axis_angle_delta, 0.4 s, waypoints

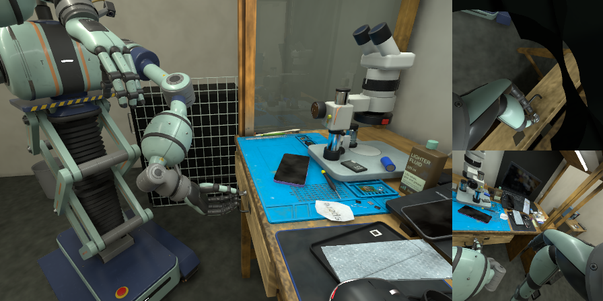R 531 -57 347, 0 0 -100, 100 0 0, 96, tips 15 -12 123, 21 106 124, 4 106 125, -13 107 122. L 648 137 57, 71 70 0, 20 -20 96, 4, tips 17 -36 124, 20 -59 127, 4 -53 124, -12 -51 122. Camera 973 -270 428, -59 69 -41, 77 64 -3

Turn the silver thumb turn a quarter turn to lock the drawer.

right position: 0.0 0.0 0.0
left position: -3.9 -3.9 0.0; rotation: 0.74 -0.65 -0.20 0.1; gripper: 3.9; thumb: -0.2 1.9 0.0; index: 0.1 -1.5 -0.2; middle: 0.0 -2.1 0.1; ring: 0.0 -2.0 -0.1
